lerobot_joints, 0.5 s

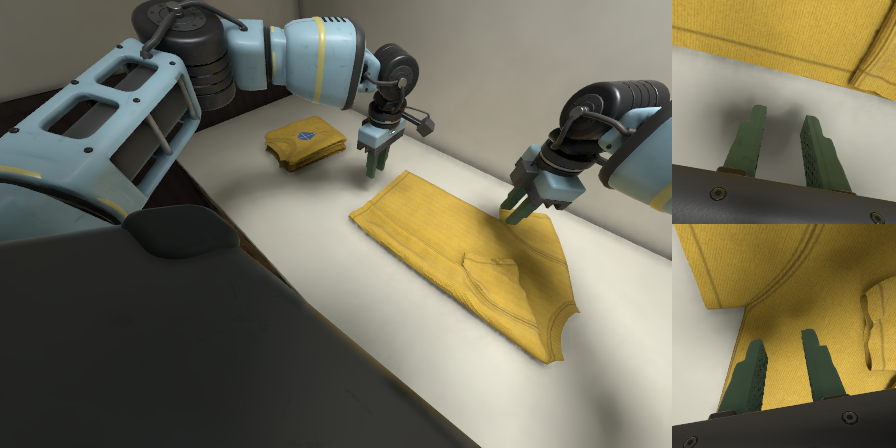R joints 131 3 -106 47 -74 83 -75, 657 -55 70, 2 0 -100, -89 -45 -2, 30. L joints 136 34 -110 78 -77 80 -54, 609 241 63, 0 -1 -100, -100 8 0, 30. Torso joints 309. Base. Head 38 53. Camera 197 48 422, 48 37 -80, 61 -79 0
{"right_j1.pos": 130.9, "right_j2.pos": 3.1, "right_j3.pos": -106.0, "right_j4.pos": 47.2, "right_j5.pos": -74.3, "right_j6.pos": 83.3, "right_j7.pos": -74.5, "right_grip.pos": 27, "left_j1.pos": 135.6, "left_j2.pos": 34.5, "left_j3.pos": -109.6, "left_j4.pos": 78.1, "left_j5.pos": -76.8, "left_j6.pos": 80.3, "left_j7.pos": -54.2, "left_grip.pos": 27, "t1.pos": 309.4, "forward.pos": 0.0, "left.pos": 0.0, "turn_left.pos": 0.0, "pan.pos": 37.9, "tilt.pos": 53.0}

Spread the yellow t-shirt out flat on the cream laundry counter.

{"right_j1.pos": 131.3, "right_j2.pos": 3.7, "right_j3.pos": -106.0, "right_j4.pos": 48.6, "right_j5.pos": -74.4, "right_j6.pos": 83.2, "right_j7.pos": -73.6, "right_grip.pos": 27, "left_j1.pos": 136.0, "left_j2.pos": 34.9, "left_j3.pos": -109.6, "left_j4.pos": 79.1, "left_j5.pos": -76.9, "left_j6.pos": 80.2, "left_j7.pos": -53.7, "left_grip.pos": 27, "t1.pos": 309.3, "forward.pos": 82.4, "left.pos": -26.0, "turn_left.pos": -2.3, "pan.pos": 37.8, "tilt.pos": 53.0}
